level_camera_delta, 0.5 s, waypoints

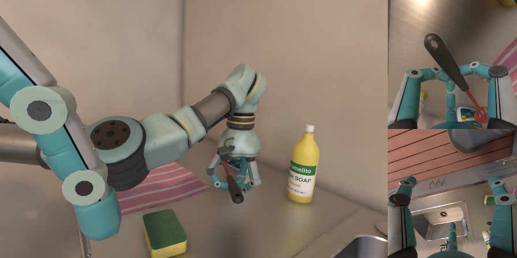R -120 60 62, 0 100 0, 20 0 98, 142, tips 0 -82 147, 71 41 147, -71 41 147. L 104 251 454, 0 100 -1, -100 0 -1, 15, tips 0 23 133, 7 -9 128, -8 -9 128. Camera 308, 1 23 97, 100 -3 0

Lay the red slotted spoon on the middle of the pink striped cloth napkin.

R500500501 L499498500500500501485t500482486i504513498m499513496
